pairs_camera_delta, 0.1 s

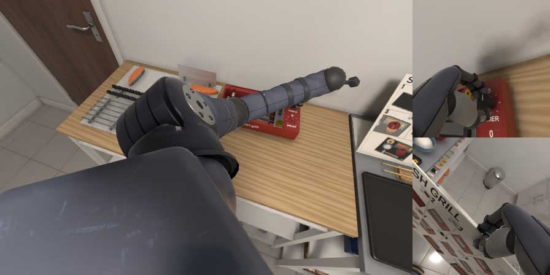R 462 438 80, -19 48 86, 89 45 -5, 0, tips 15 39 124, 21 54 125, 4 50 126, -13 46 121, -27 50 109. L 373 -150 769, -3 56 83, 6 83 -56, 24, tips 15 -25 124, 24 -64 125, 6 -65 125, -10 -43 56, -22 -41 51. Base. Head 73 56. Camera 646, 0 -56 -83

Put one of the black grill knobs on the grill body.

R: position x=-1 y=-1 z=-1 thumb thumb_x=-1 thumb_y=+15 thumb_z=-6 index index_x=-1 index_y=-8 index_z=-3 middle middle_x=+0 middle_y=-5 middle_z=-3 ring ring_x=+1 ring_y=-3 ring_z=-1 little little_x=+0 little_y=+0 little_z=+0 | L: position x=+0 y=+5 z=+7 rotation rx=+0.0 ry=+0.0 rz=-0.1 grip=-15 thumb thumb_x=+1 thumb_y=-21 thumb_z=-6 index index_x=-1 index_y=+9 index_z=-3 middle middle_x=+0 middle_y=+10 middle_z=-4 ring ring_x=+0 ring_y=+0 ring_z=+0 little little_x=+0 little_y=+0 little_z=+0 | base forward=+0 left=+0 turn_left=+0.0 | head pan=-0.1 tilt=+0.0
